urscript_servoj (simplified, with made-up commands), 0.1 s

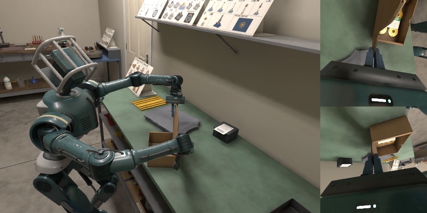R joints 94 35 -89 60 132 -78 -69, 589 -138 159, -3 70 -71, -100 -2 1, 5. L joints 101 30 -88 63 -69 91 -54, 577 158 183, -1 -31 -95, -100 -1 1, 5. Torso joints 351. Base. Camera 509 -919 781, -2 89 -45, 100 4 4
right: servoj([1.6343, 0.6131, -1.5463, 1.0433, 2.3104, -1.3555, -1.2111])
right: rq_move(244)
left: servoj([1.7693, 0.5302, -1.5411, 1.1037, -1.2076, 1.5900, -0.9474])
left: rq_move(244)
set_torso([0.351])
set_base([0.000, 0.000, 0.0000])

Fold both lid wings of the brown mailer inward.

right: rq_move(255)
left: rq_move(255)
set_base([0.000, 0.000, -0.0001])
